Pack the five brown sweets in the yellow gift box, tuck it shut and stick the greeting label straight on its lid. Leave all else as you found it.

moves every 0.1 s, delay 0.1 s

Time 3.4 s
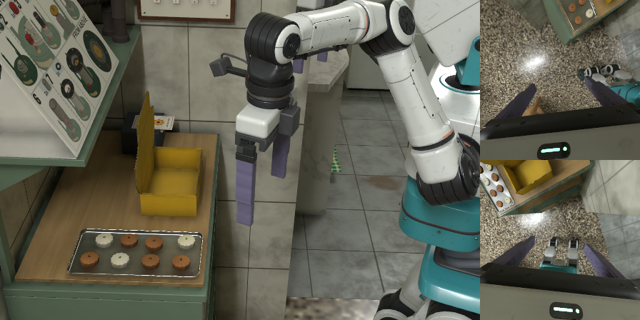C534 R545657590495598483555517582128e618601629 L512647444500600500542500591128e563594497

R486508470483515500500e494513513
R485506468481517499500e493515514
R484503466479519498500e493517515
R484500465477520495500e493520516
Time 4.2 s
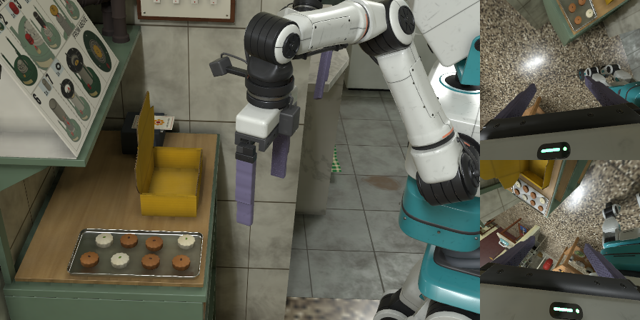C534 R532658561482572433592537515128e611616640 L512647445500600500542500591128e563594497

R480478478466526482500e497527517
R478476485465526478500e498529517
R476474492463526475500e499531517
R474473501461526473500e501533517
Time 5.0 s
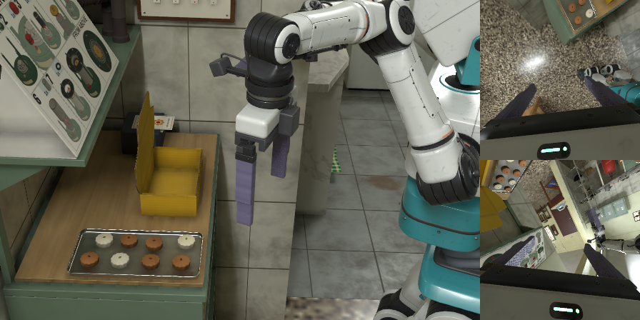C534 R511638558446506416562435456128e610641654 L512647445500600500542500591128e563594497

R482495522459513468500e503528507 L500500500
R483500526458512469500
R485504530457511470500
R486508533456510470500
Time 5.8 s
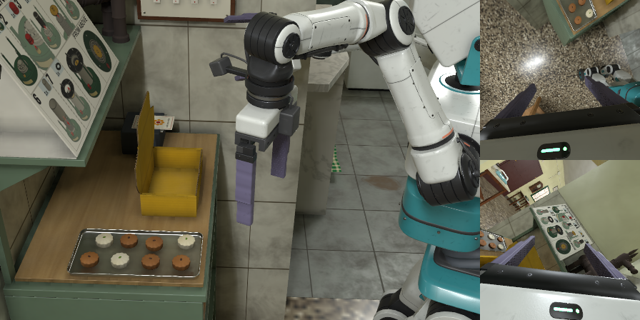C534 R498643583414485452477428565128e615665659 L512647445500600500542500591128e563594497

R497526533457509478500e510523501
R500528532458509480500e510522500
R502530531458509481500e512520501
R504532530459510482500e511518500
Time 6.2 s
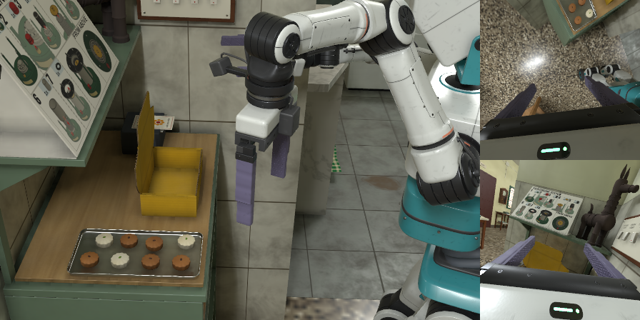C534 R497654598404492472473492596128e620675660 L512647445500600500542500591128e563594497

R507533528462511484500e510516499
R509533526464511486500e511516499
R510533525465512487500e511515499
R512533523466512488500e512514499
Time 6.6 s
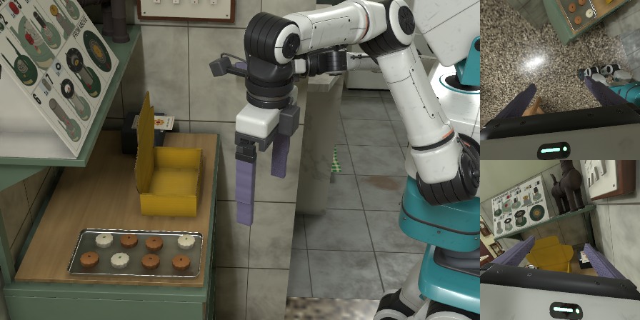C534 R500669610401506490494551586128e625683660 L512647445500600500542500591128e563594497

R514532520469512490500e511513498
R514530518472512491500e511511499
R514528517474512491500e509509499
R515527515476512492500e509509498
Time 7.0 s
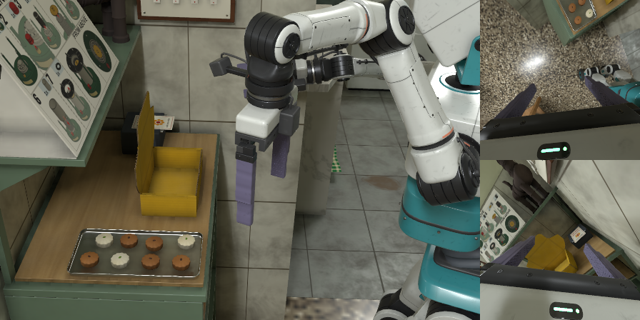C534 R506683619402521502519583552128e630688660 L512647445500600500542500591128e563594497

R515525513478512493500e509508499
R514522512481511494500e508507499
R513520510483510495500e507506499
R513517508486509496500
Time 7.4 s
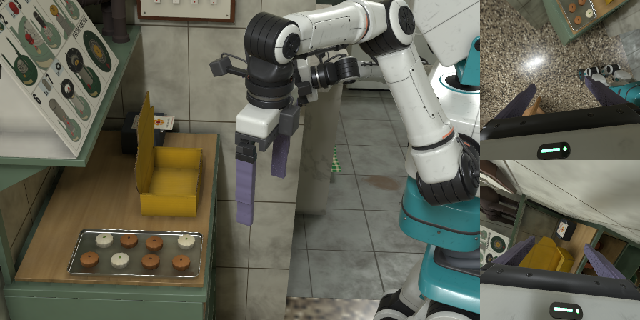C534 R512693625406533510534592519128e634692659 L512647445500600500542500591128e563594497

R511515507488508497500
R509512505490507497500
R507510504492505497500
R506507503494504498500
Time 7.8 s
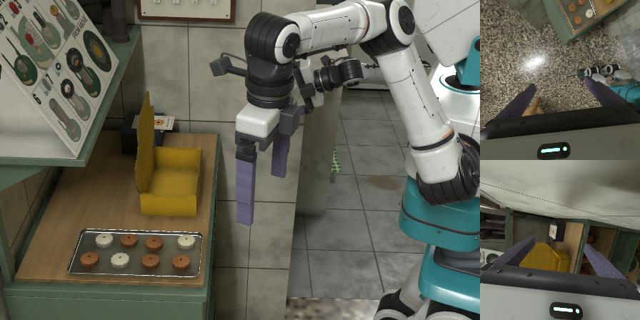C534 R516699628409540514540591498128e637694659 L512647445500600500542500591128e563594497

R504505502497503499500
hold
R500500500
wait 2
Re500504498
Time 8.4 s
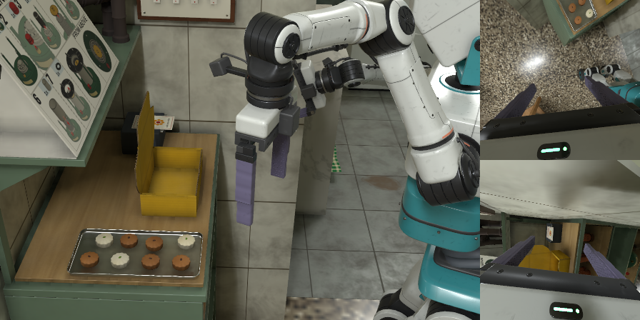C534 R518701629411542515542591493128e638695659 L512647445500600500542500591128e563594497

Re499517490
Re497528483
Re496532479
Re494533475
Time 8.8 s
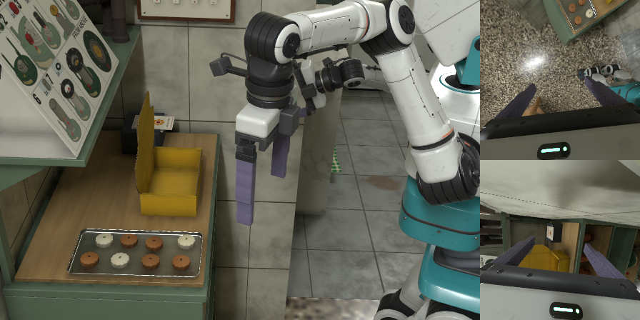C534 R518701629411542515542591493128e637702655 L512647445500600500542500591128e563594497

Re493532472
R500500500e492531469
Re490529466
Re489527464
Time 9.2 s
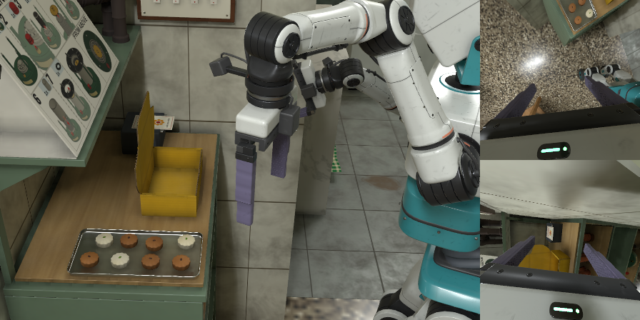C534 R518701629411542515542591493128e635716643 L512647445500600500542500591128e563594497

Re487525461
Re485522459
Re484519457
Re485514459
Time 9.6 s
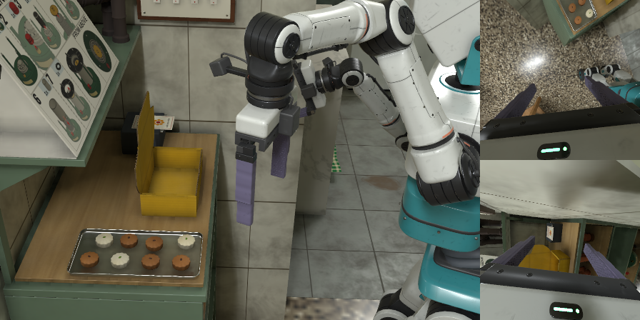C534 R518701629411542515542591493128e630727626 L512647445500600500542500591128e563594497

R500500501e490507474
hold
hold
hold
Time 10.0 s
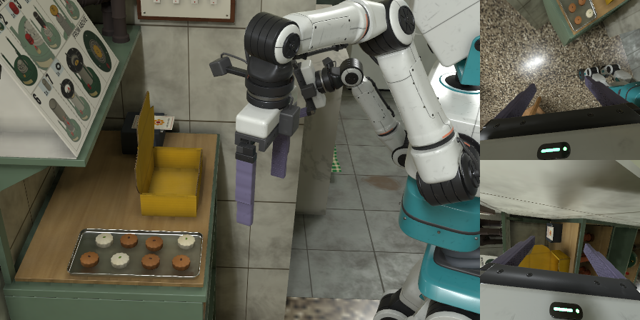C534 R518701629411542515542591493128e626730615 L512647445500600500542500591128e563594497

hold
B499500502
B494500511
B486500526
R500498498 L502500498 B477499542
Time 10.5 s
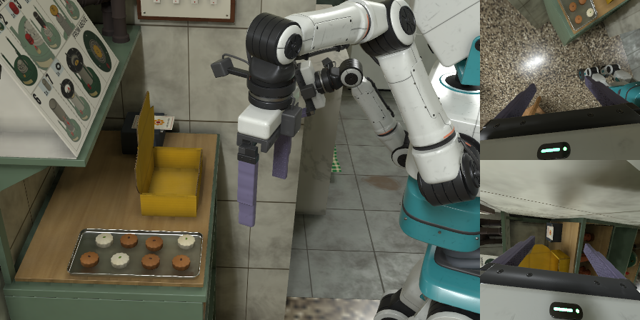C534 R518701628411542514542591493128e626730614 L512647444500600500541500591128e564594496

R501498497 B471498555
R501499498 L502499498 B467498563
B465498567
B465498566
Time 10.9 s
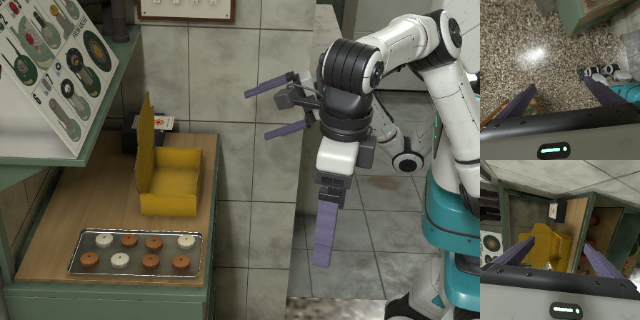C534 R515701603409542500542591500128e624730607 L540647420500600500526500597128e582594481

R500500500 B468498560
L500500501 B473499550
B480499538
L498500501 B489500522
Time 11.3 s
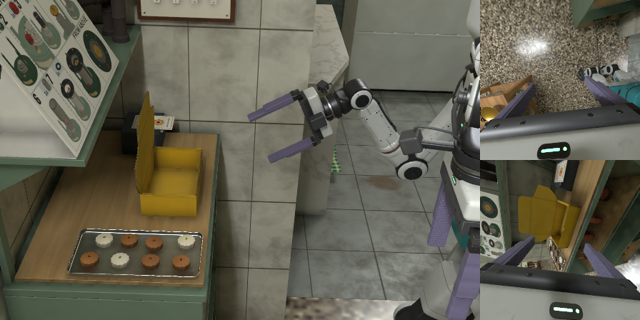C534 R517701574411542483541591508128e623730599 L576647399499600500507500600128e605594467

R500501502 B499500506
L497500502 B511500492
B525499482
L497501501 B539499473
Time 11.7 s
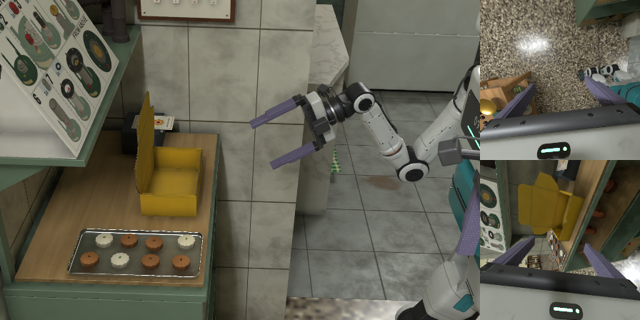C534 R517701570411542480541591510128e623730598 L581647397499600500504500600128e608594465

R498502501 B549499466
L497501501 B555498461
B558498459
R500500502 B558498459
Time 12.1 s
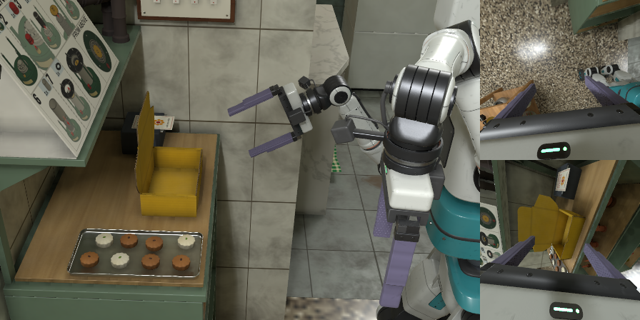C534 R502701586410542489542591505128e610730603 L548647408500600500514500599128e582594473

R500500501 B554498462
B546498468
B534499476
B521500485
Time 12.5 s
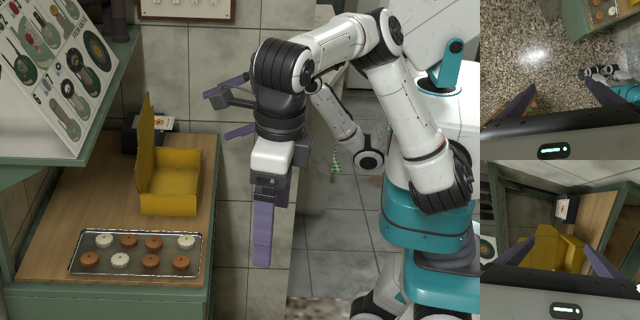C534 R486702608410543499543590500128e596730612 L511647425500600500526500597128e553594486

R501498498 L503499498
hold
hold
hold
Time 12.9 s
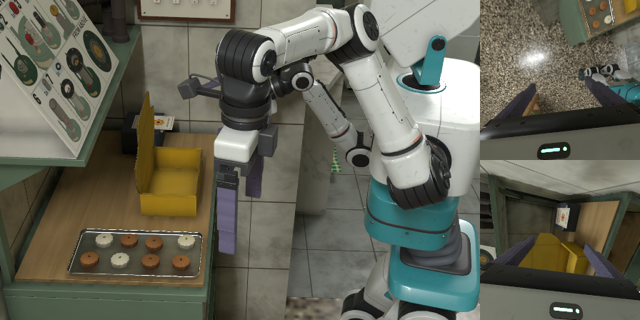C534 R483701612409542502542591499128e593730614 L504647429500600500528500596128e547594489

hold
hold
hold
hold
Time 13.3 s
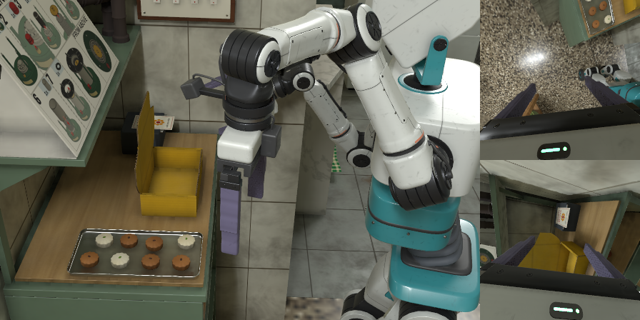C534 R484701612409542502542591499128e593730613 L504647429500600500528500596128e547594488

hold
L500501498500499500500
L501503497499498499500
L502504495499497498500
L502505494499496498500e492505501
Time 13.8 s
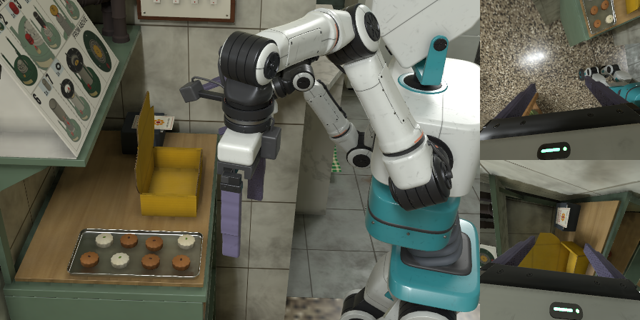C534 R484701612409542502542591499128e593730613 L504648428501600499526500596128e547595488

L503506493499495498500e490507502
L504508492498494497500e489507502
L505508490497493497500e489508501
L505509488497493496500e487510501
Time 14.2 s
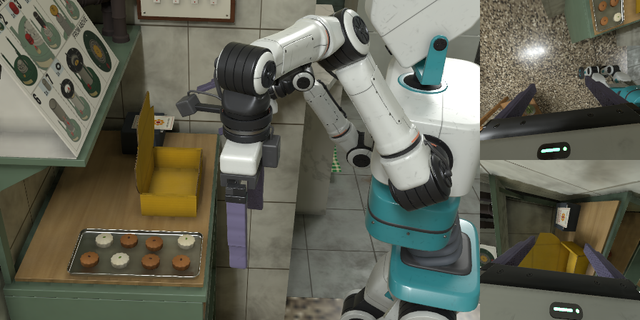C534 R483701612409542502542591499128e593730613 L506650425505600497518502598128e543597489

L506509487496492496500e485512500
L507509486496490496500e484513501
L509509485495490495500e483514501
L510509484494489495500e482516501
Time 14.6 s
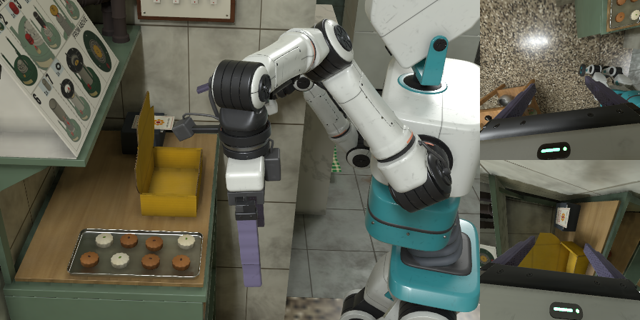C534 R483701612409542502542591499128e593730613 L509654419512599493505507600128e536602489

L510508483493489495500e482519501
L512507482492488495500e481521501
L513506482491487495500e480522501
L514504482490487494500e481524501
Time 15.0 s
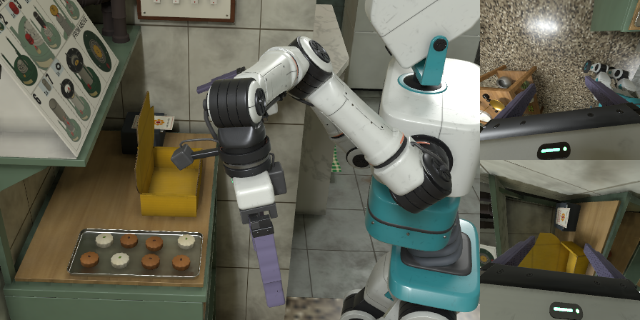C534 R483701612409542502542591499128e593730613 L514658411521597485488518598128e528610489

L514502481488487494500e481527500
L515500482487487494500e481530500
L515497483486487494500e481532499
L515494483485488494500e482534499
